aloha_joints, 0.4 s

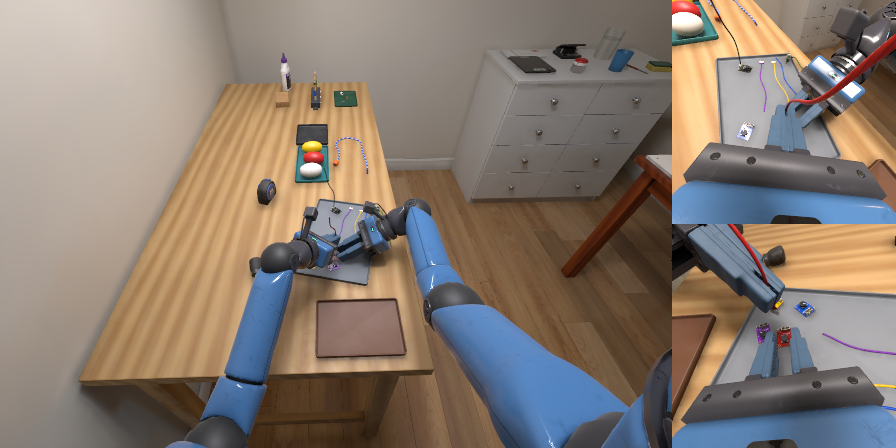R joints 11 43 42 58 -97 80, 656 -133 23, -1 86 -51, 100 0 0, 21. L joints -24 21 90 21 -56 156, 651 -109 84, 61 -60 -52, -71 -71 -2, 1. Torso joints 580. Camera 110 -15 707, 69 -13 -72, -18 -98 0
[-0.416, 0.372, 1.572, 0.366, -0.984, 2.715, 0.01, 0.186, 0.752, 0.728, 1.011, -1.687, 1.396, 0.22, 0.580]

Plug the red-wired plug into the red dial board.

[-0.413, 0.377, 1.548, 0.391, -0.974, 2.685, 0.00, 0.203, 0.647, 0.930, 1.028, -1.653, 1.532, 0.00, 0.580]
